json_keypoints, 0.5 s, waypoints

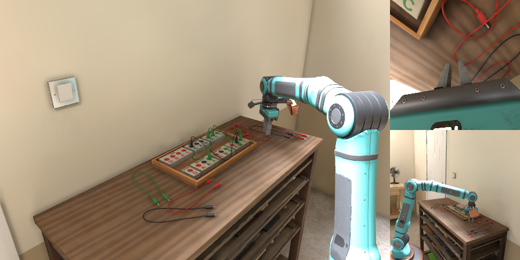R 704 -268 54, 0 0 -100, 93 -38 0, 18. Base. Camera -187 695 632, 77 -48 -41, -54 -84 -1
{"arm": {"points": [704.2, -267.4, 173.6, 686.7, -260.7, 53.6, 721.9, -275.1, 53.7]}, "base": [0.0, 0.0, 0.000]}

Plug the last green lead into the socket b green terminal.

{"arm": {"points": [704.8, -267.0, 131.7, 687.3, -260.3, 11.7, 722.5, -274.6, 11.8]}}
